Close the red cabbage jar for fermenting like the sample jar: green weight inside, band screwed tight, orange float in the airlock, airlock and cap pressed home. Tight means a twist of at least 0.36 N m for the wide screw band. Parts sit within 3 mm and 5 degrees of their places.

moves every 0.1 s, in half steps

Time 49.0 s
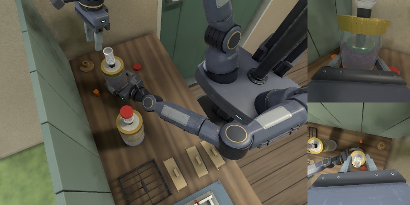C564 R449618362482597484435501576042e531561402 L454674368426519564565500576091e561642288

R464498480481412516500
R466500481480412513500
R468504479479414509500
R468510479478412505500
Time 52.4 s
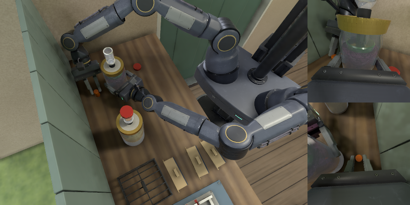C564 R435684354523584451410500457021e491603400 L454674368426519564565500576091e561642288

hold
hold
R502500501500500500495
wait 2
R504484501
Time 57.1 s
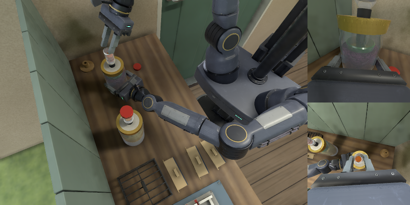C564 R457626365460584463432500573031e550557416 L454674368426519564565500576091e561642288

R505486503500502500529
R513474514502502499500
R534482544508504492500
R551506573512508485500
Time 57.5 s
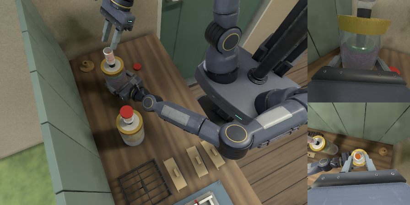C564 R460623369462586466433500574044e554557417 L454674368426519564565500576091e561641288

R553544576515512481500
R545578559518512480500
R533600542516510479500
R526610534515510481500
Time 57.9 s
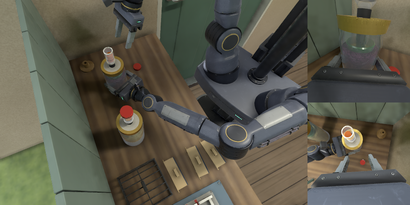C564 R469637382472594479440500580060e556557417 L454674368426519564565500576091e561642288

R523612529515510481500
R524610527513512481500
R524612527513512481500
R524606527513510481500
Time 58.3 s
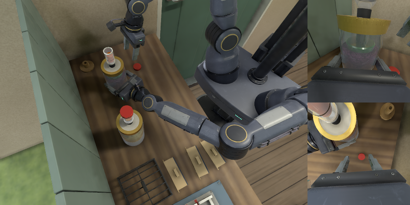C564 R474661388485598491446500584060e543558414 L454674368426519564565500576091e561642288

R524606527511510480500
R521598524511510482500
R518578519508508486500
R513550514506504491500
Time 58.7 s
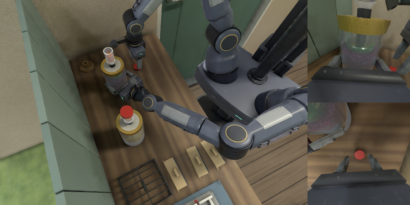C564 R478681393498600499452500588060e528564409 L454674368426520564565500576091e561641288

R507524506503502497500
hold
R502500501
hold
R502502501
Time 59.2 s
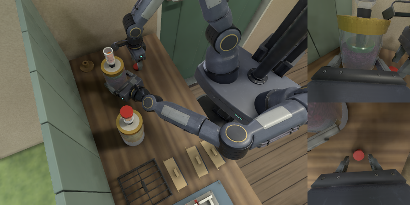C564 R478684394500600500453500588060e526565409 L454674368426519564565500576091e561642288

R502512501
R502522501
R502526501
R502526499
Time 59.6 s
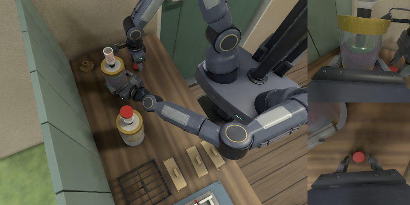C564 R478688394500600500453500588060e523567408 L454674368426519564565500576091e561642288

R502516499
R504506501
hold
R502500501500500500460
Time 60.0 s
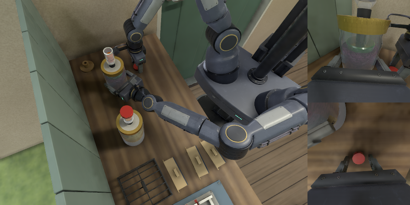C564 R478690394500600500453500588060e521567407 L454674368426519564565500576091e561642288

R502500499500500500460
R502500499500500500460
R502502501
R502502501500500500460
R502500501500500500460
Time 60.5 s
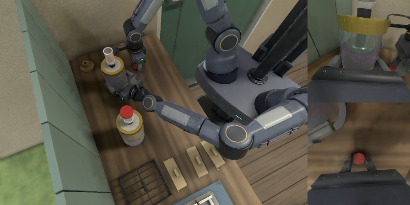C564 R478690394500600500453500588039e521568407 L454674368426519564565500576091e561642288

hold
hold
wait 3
R502486501
R501466498
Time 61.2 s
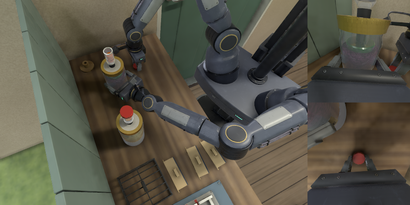C564 R478688394500600500453500588038e522567408 L454674368426519564565500576091e561642288

R496436491
R491414485
R489402480
R487396478
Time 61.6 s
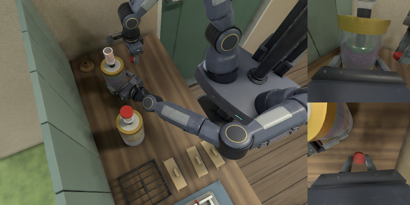C564 R476669390500600500453500588038e532562410 L454674368426519564565500576091e561642288

R489398479
R487398480
R487400478
R487398478
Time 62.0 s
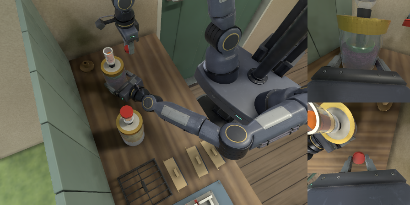C564 R473649386500600500453500588038e540559412 L454674368426519564565500576091e561642288

R487396478
R486400476
R476406465
R467418452
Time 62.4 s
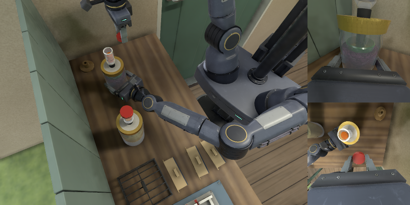C564 R468625379500600500453500588038e540559411 L454674368426519564565500576091e561642288

R457450435
R452484430
R458504439
R473510462
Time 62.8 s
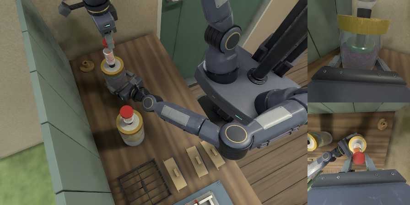C564 R459621366501600501453500588038e529562403 L454674368426519564565500576091e561642288

R488508482
hold
hold
hold
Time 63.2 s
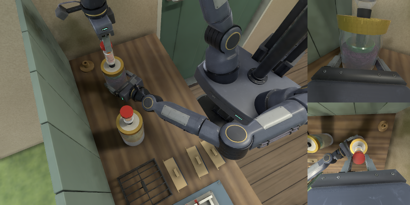C564 R458622365500600500453500588038e527563402 L454674368426519564565500576091e561642288

R504512501
R504522501
R504526501
R504526501
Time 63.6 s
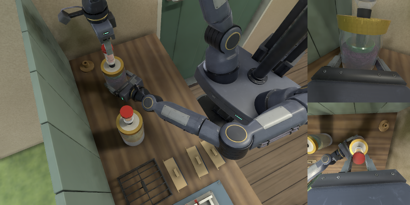C564 R458626365500600500453500588038e527563402 L454674368426519564565500576091e561641288

R502524501
R502518501
R502510501
hold
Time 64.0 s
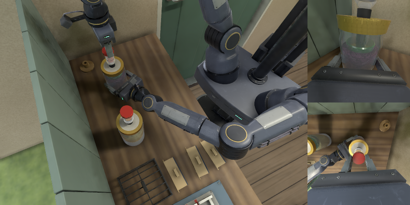C564 R458629365500600500453500588038e526564402 L454674368426519564565500576091e561641288

hold
R504508499
R504514499
R504518499
R504522501
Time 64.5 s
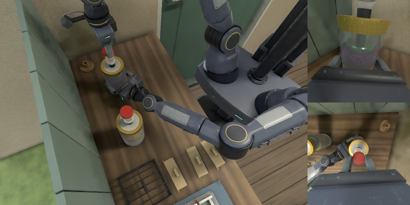C564 R458629365500600500453500588038e526563402 L454674368426519564565500576091e561642289

R504522501
hold
hold
R504516501
R504508501
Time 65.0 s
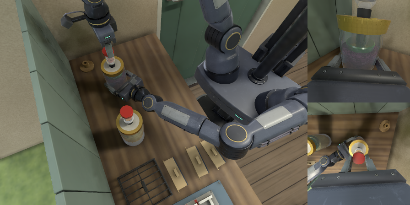C564 R458629365499600500453500588038e527563402 L454674368426519564565500576091e561642288

R504502501
R504496501
R504494501500500500500
hold
hold
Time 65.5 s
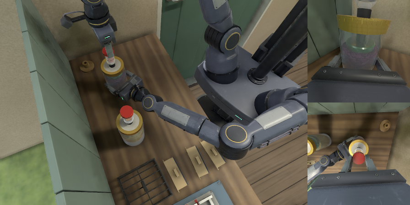C564 R458629365500600500453500588038e527564402 L454674368426519564565500576091e561642288

R504494499500500500515 L502500501499500502519
hold
hold
hold
hold
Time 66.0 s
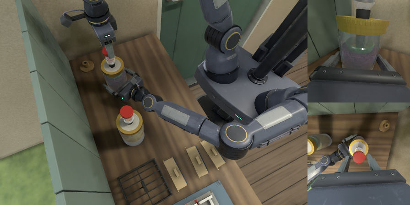C564 R458628365500600500453500588053e527563402 L454673368426519564565500576110e561642288

R502504501 L502502499500500500500
hold
hold
L502502501
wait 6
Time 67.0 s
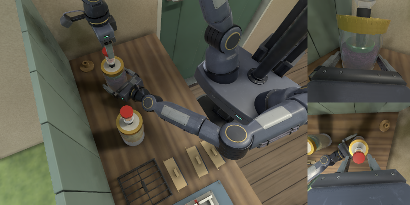C564 R458629365500600500453500588053e527563402 L454674368426519564565500576110e561642288

R502488501 L515498489
R506474502 L529494475
R522456504 L551488455
R541444511 L568480443
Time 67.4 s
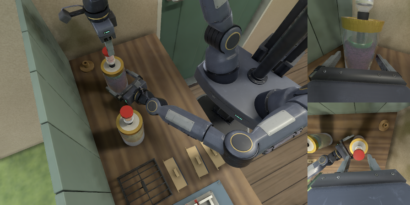C564 R458625365500600500453500588053e528563403 L458673364426519564565500576110e565643280

R556444515 L574466439
R562452514 L568456445
R552466514 L550458459
R535480509 L531470475
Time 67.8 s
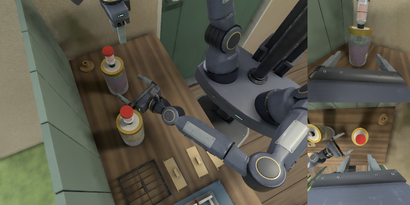C564 R470613368500600500453500588053e538559408 L474664351425519564565500576110e576638265

R515492504 L513486489
hold
hold
R502502501
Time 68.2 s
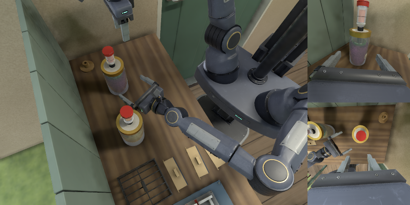C564 R472612369500600500453500588053e539559409 L475662350426519564565500576110e578635263

hold
hold
hold
hold
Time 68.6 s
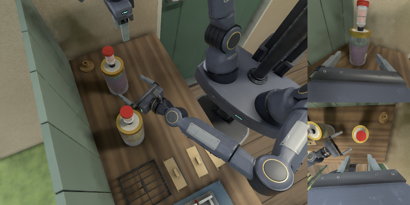C564 R472612369500600500453500588053e539559409 L475662350426519564565500576110e578635263

hold
hold
hold
hold
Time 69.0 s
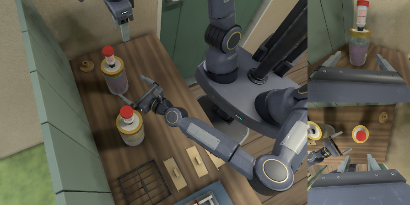C564 R472612369500600500453500588053e539559409 L475662350426519564565500576110e578635263

done
